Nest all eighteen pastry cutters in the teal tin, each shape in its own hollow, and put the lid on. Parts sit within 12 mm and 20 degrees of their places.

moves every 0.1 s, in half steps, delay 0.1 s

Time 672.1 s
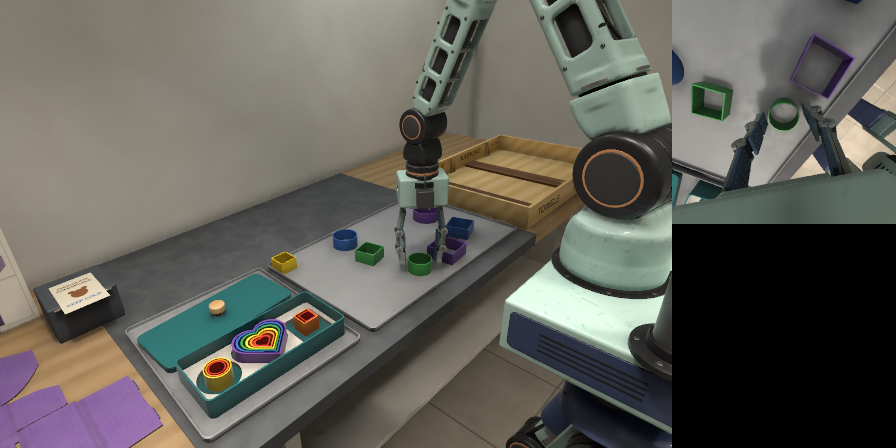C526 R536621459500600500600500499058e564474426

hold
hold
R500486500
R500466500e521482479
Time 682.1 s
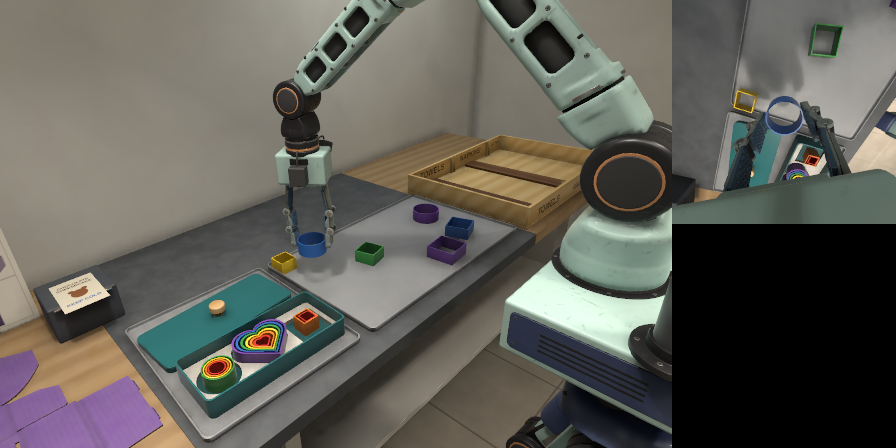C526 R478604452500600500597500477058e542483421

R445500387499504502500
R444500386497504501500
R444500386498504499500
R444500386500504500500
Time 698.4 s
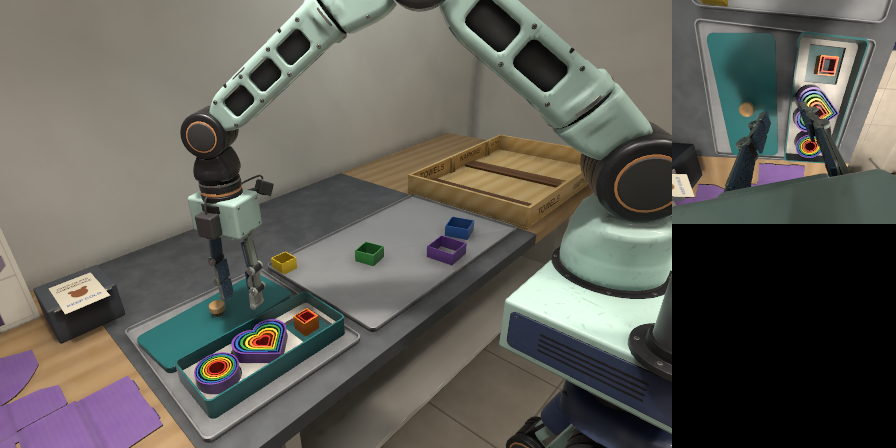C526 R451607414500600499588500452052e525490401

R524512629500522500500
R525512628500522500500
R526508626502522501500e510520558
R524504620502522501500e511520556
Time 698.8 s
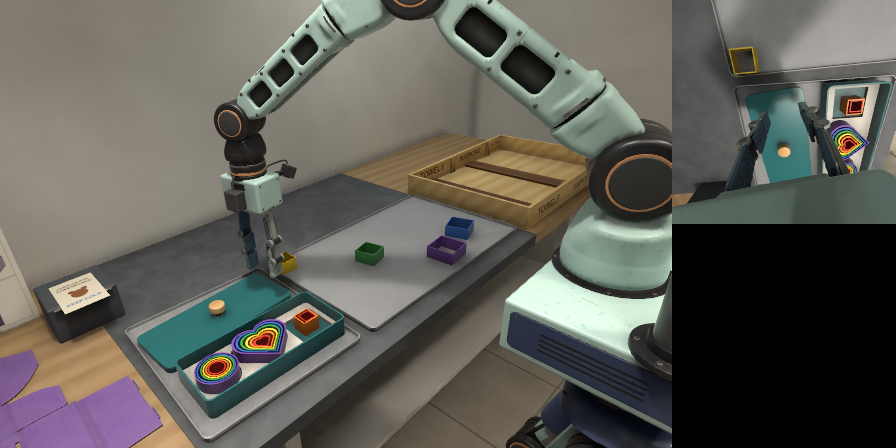C526 R457609443500600499579499438052e526493413

R523506604500520500500
R517508584500516500500
R511512556503512499500
R507512532503508499500
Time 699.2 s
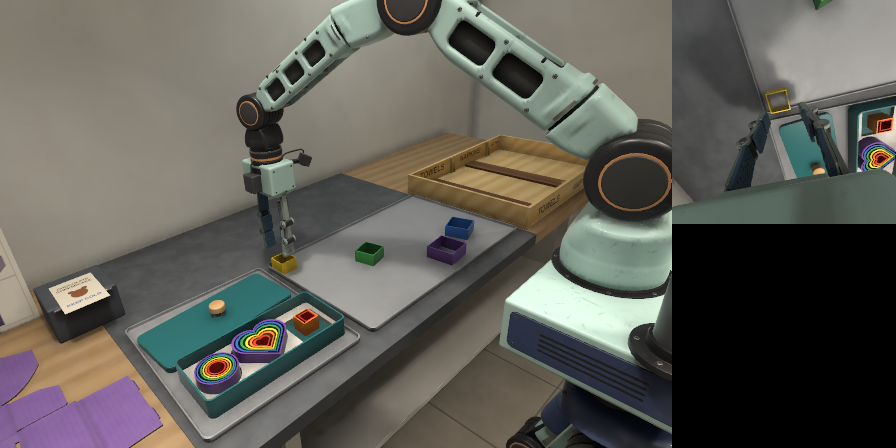C526 R461611464500600499569499428052e527498424

R501508512502504501500
hold
hold
hold
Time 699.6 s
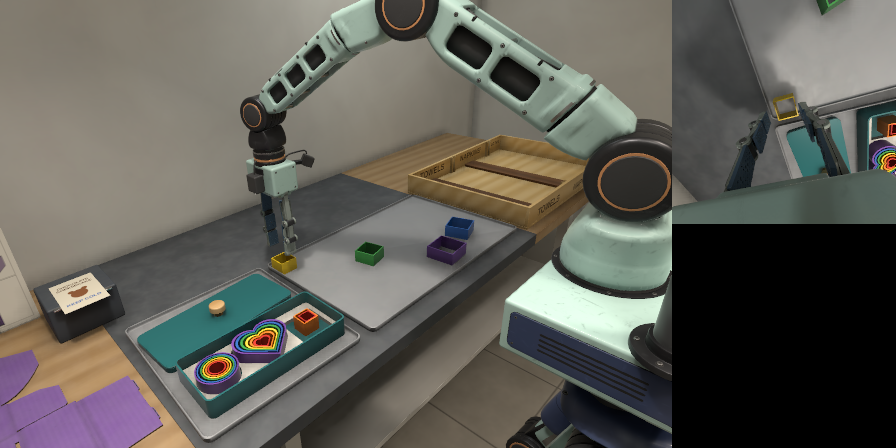C526 R461612466500600500567500426052e527500426

R500500500
R502502501
R504510497
R506518496
R504524497
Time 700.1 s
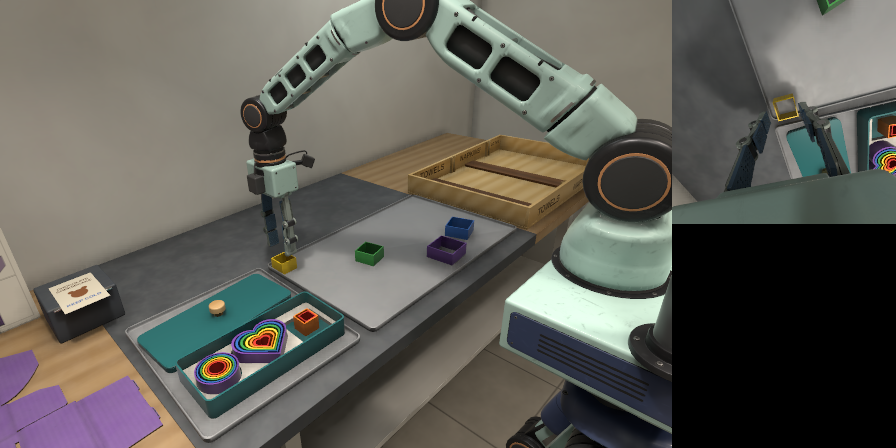C526 R462613466500600500567500426052e527500426

R500524500
R500524500
R500522500
R500518500
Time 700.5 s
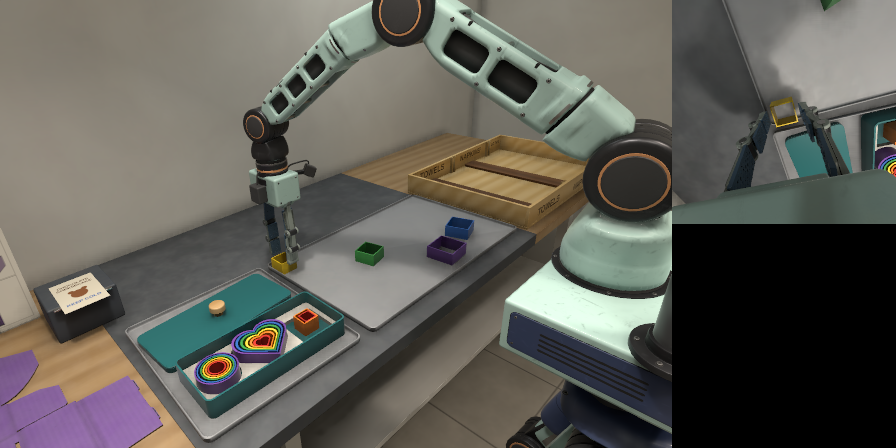C526 R462619466500600500567500426052e525502426

R500512500500500500480
R500508500
hold
hold
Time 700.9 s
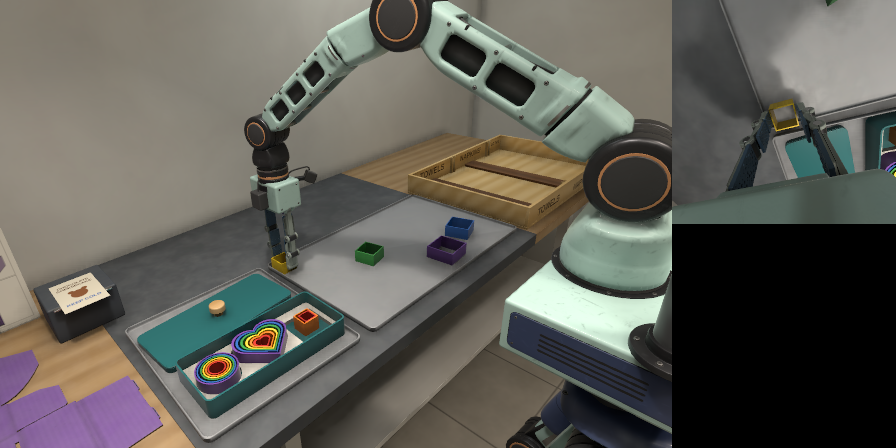C526 R462621466500600500567500426039e525503427

R500482500
R501462498
R501434494500500500490
R504420482
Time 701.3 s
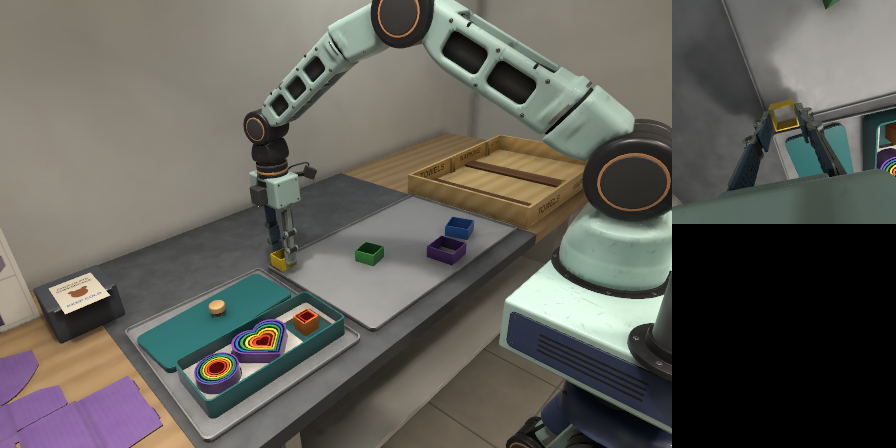C526 R462617466500600500567500426039e526501426

R518436440
R532468396
R536488373
R536494369e531446440
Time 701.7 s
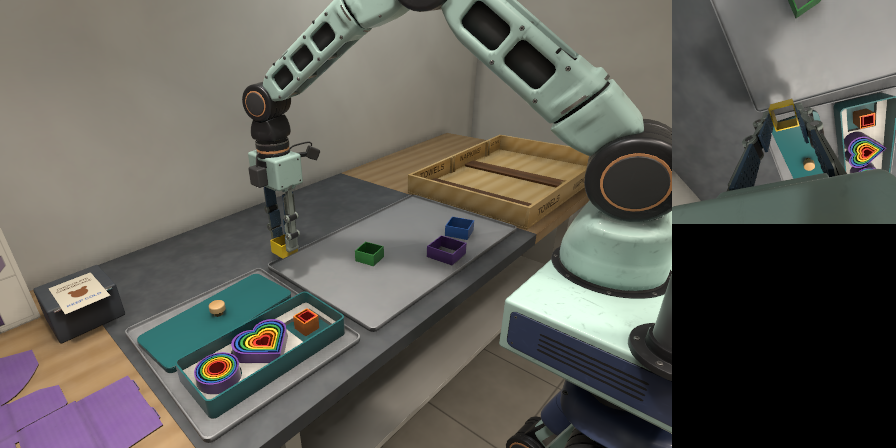C526 R466605453499600500567501426039e532489417

R536502373499502497500e528458447
R537508376
R531516393
R525522416
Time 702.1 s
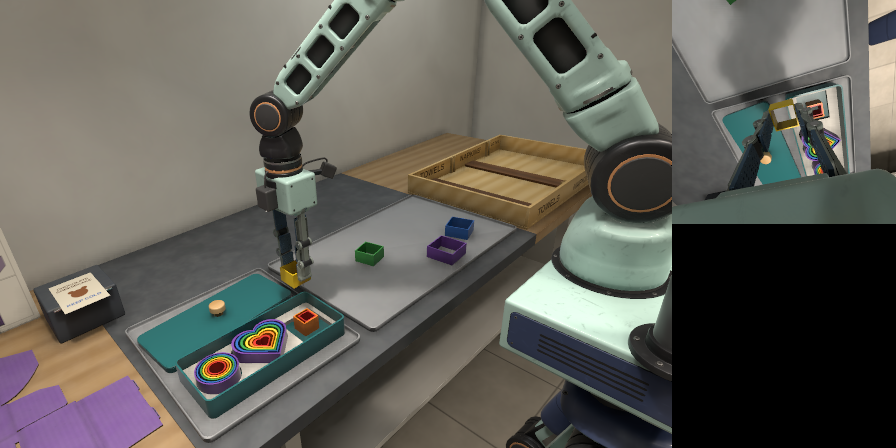C526 R475605422500600501567501426039e539477401

R514528447498502499500
R506526474
R502516492
hold
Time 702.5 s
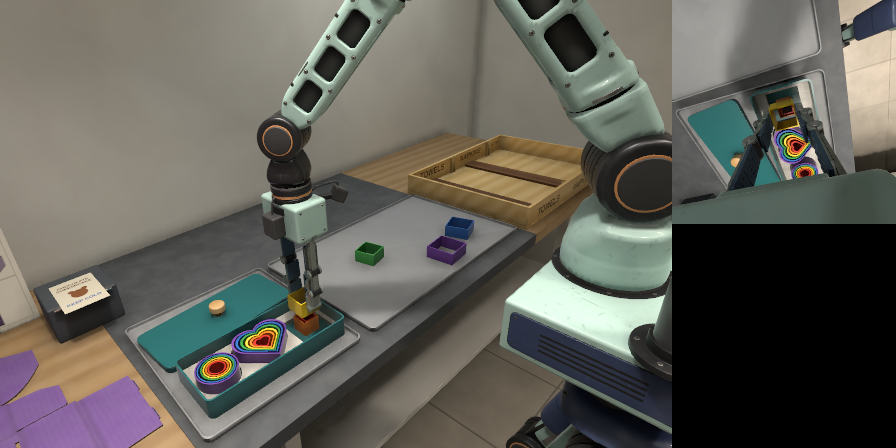C526 R478610412500600501566500425039e538478399

hold
hold
R500502500500496500500
R500506500500492500500
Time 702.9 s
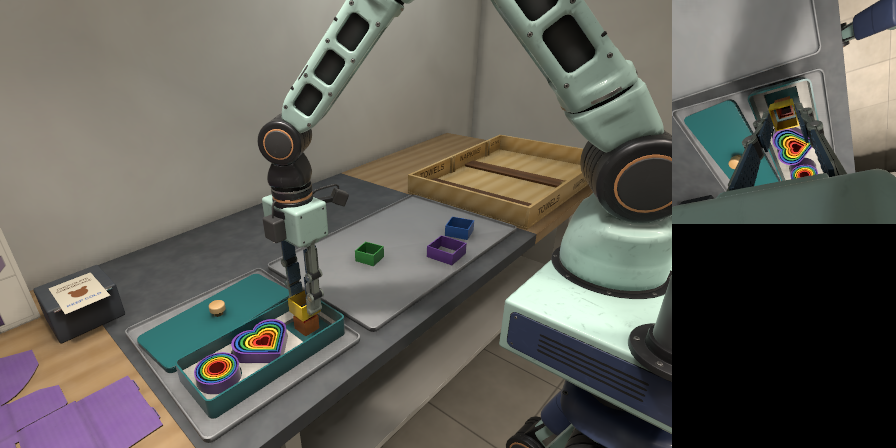C526 R478611412500600500567500425039e537478399

R502510501
R500512500
R500516500
R500520500
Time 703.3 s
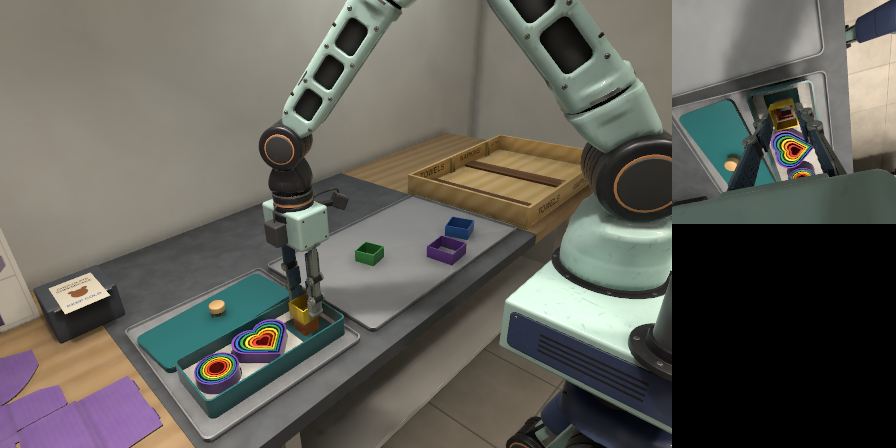C526 R478613412500600500569500427039e536479399

R502526501500502500500
R500528500500504500500
R500522500
R500514500500502500500
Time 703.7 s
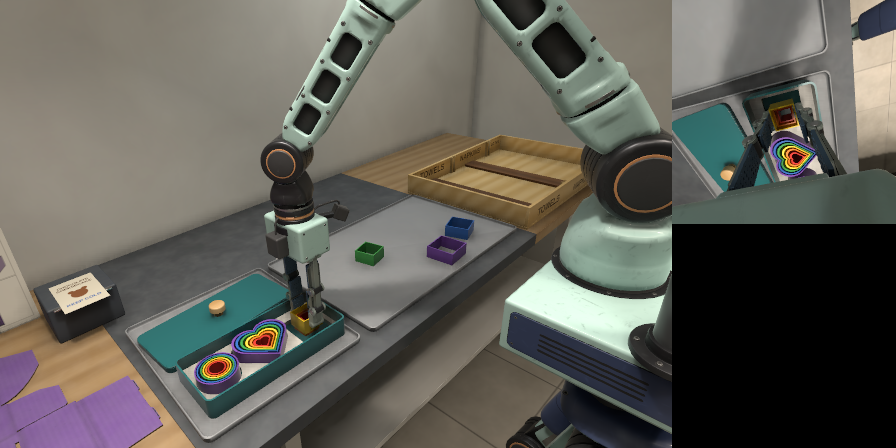C526 R478619412501600500568500426039e533481400

R500508500
hold
hold
R500500500500500500512
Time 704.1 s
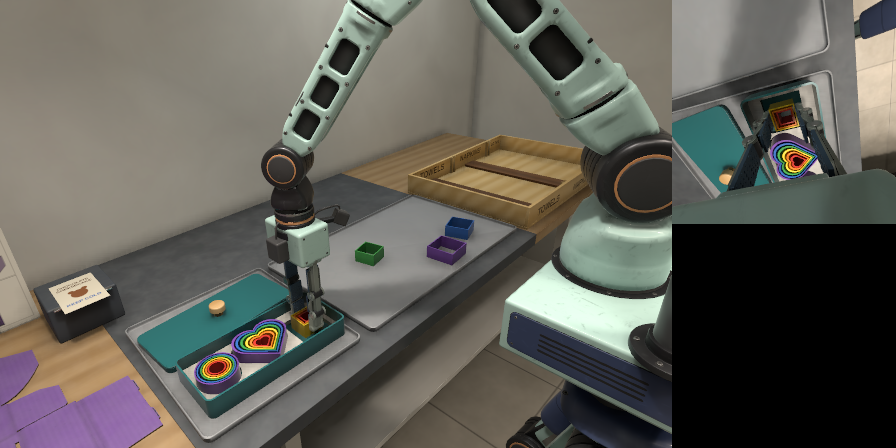C526 R478620412500600500567500426039e532482400

hold
hold
hold
R500496500
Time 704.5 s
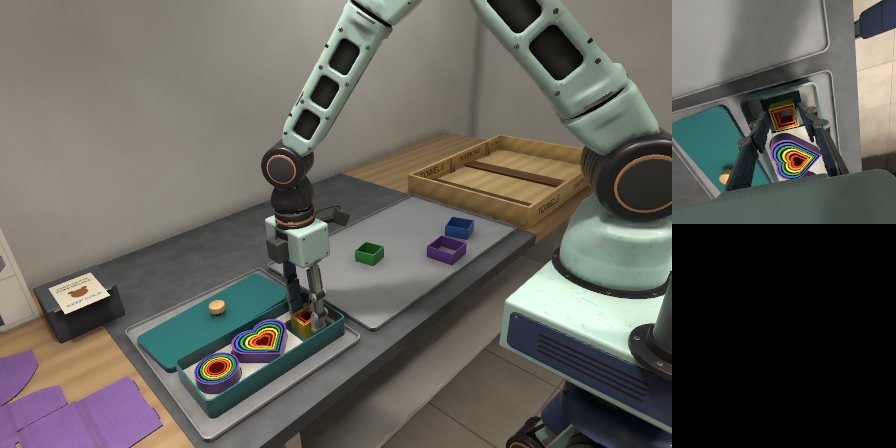C526 R478620412500600500567500426051e532482400

R500484500
R501466503
R505446509
R513438524500498500509
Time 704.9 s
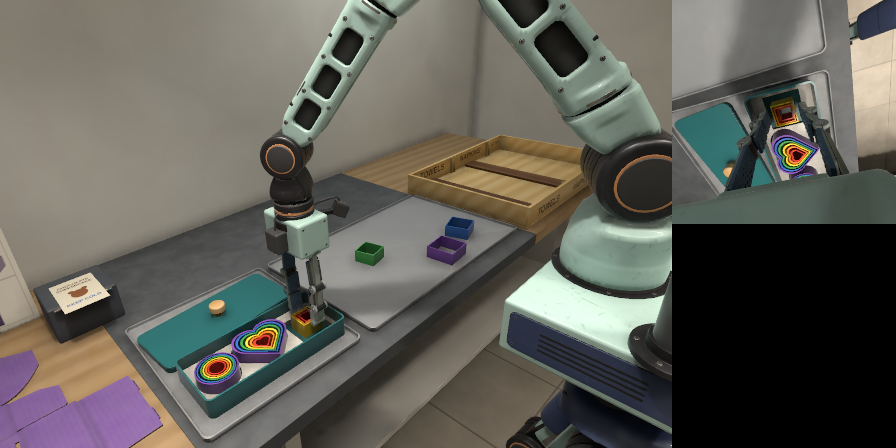C526 R478615412500600500567500426051e534480400

R531456559500494500500
R551482593500492500500
R561498609498488499500
R562502612498486499500
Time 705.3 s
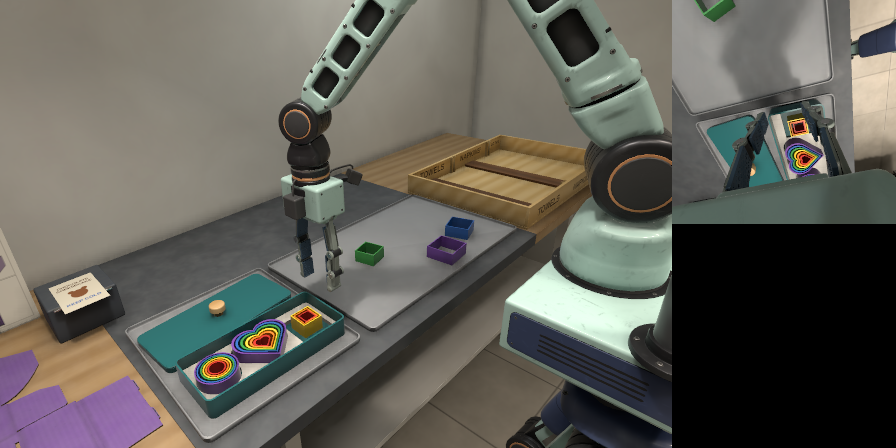C526 R488607430500600500572500430060e545475406

R561502614500488500500
R558502610500488500500e530504554
R560504611500486500500e529508556
R560506606501486498500e523510553
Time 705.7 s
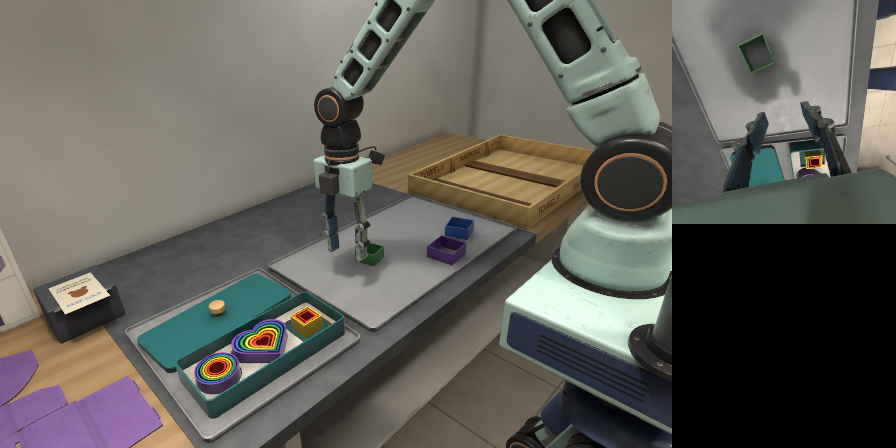C526 R501608455500600499578500438060e551476418

R548510590503488499500
R539514572502490501500
R526518548500492500500
R513518524
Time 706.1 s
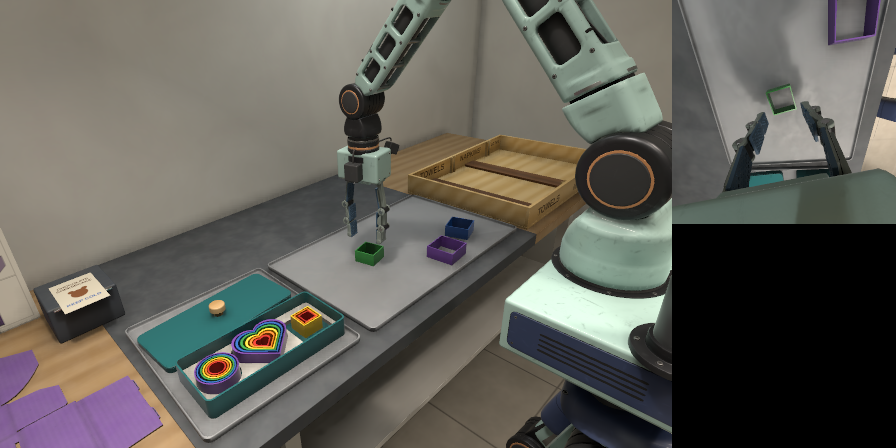C526 R509610470500600499583500444060e554478426

R505512509
hold
hold
hold
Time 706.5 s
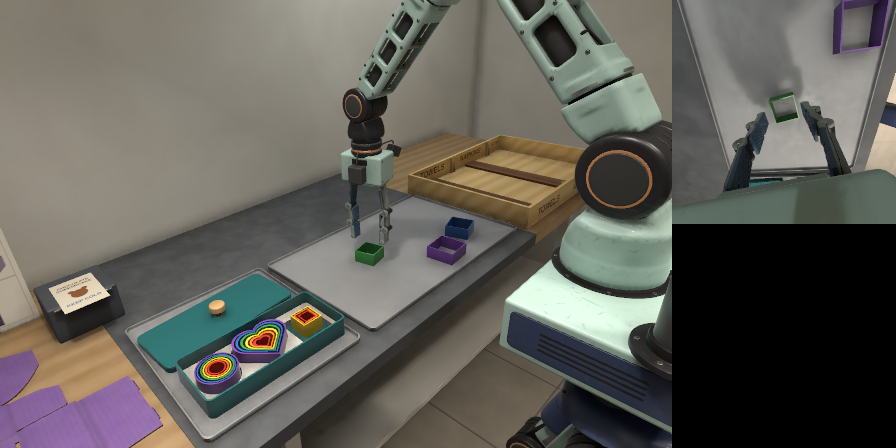C526 R510612472500600499583500445060e553480429

R500508500
R501518498
R501528498
R500532500
R500530500
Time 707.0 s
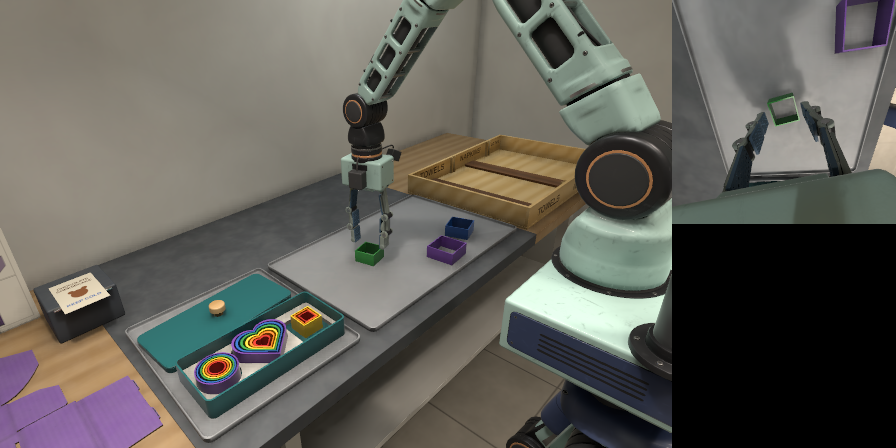C526 R510616472500600500583500445060e552481430

R500524500502500501480
R500516500
hold
R500500500
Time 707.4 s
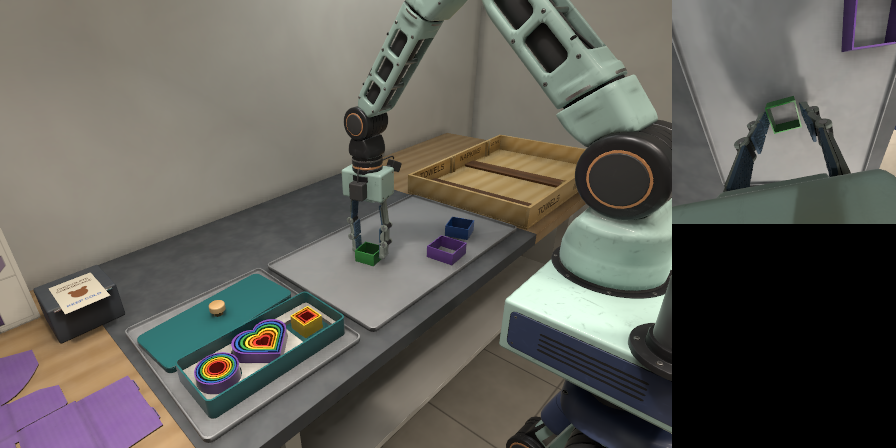C526 R510621472500600500583500445051e550484432

hold
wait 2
R500500500500500500490
hold
hold
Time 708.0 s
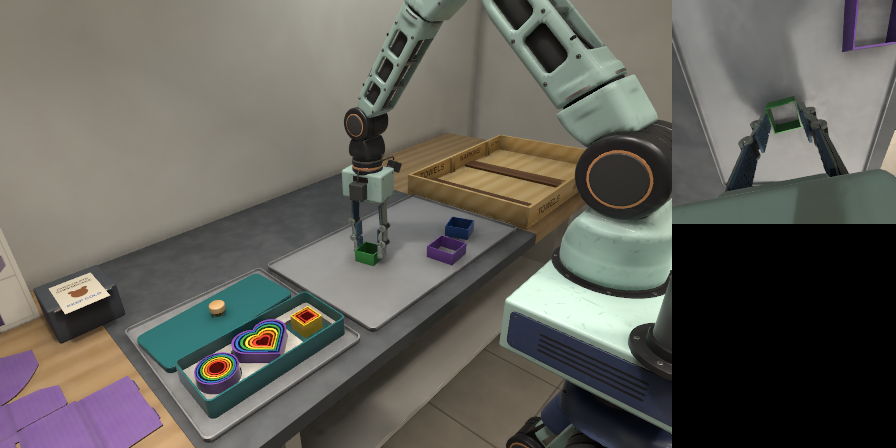C526 R510621472500600500583500445047e550484432

R500484500
R500462500
R498436495
R492424485498502499500
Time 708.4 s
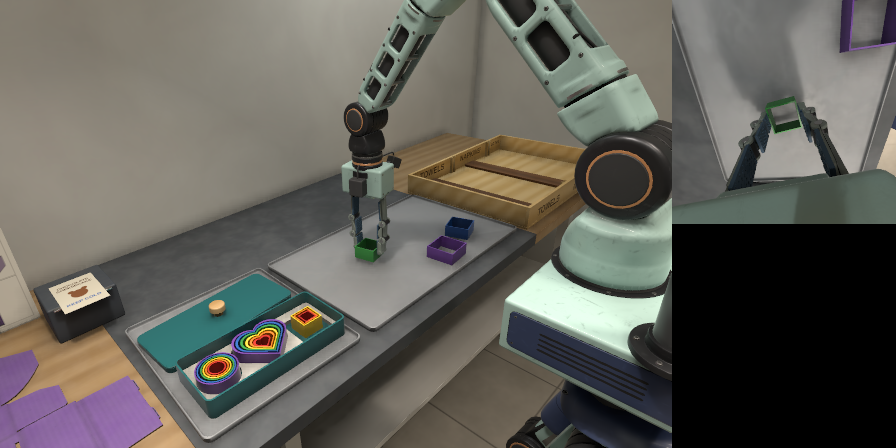C526 R510616472500600500583500445047e553480428

R470440446498506499500
R448466409500510500500
R438486388501512498500
R436494383499512497500
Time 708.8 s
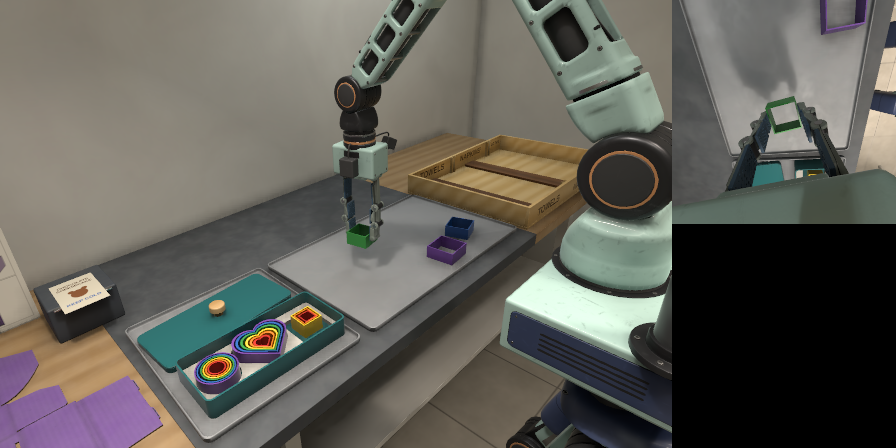C526 R502604458500600501580501440047e552474416

R437500386498512499500e479496457
R437502386499512502500
R437504386499512502500
R437508390500512500500
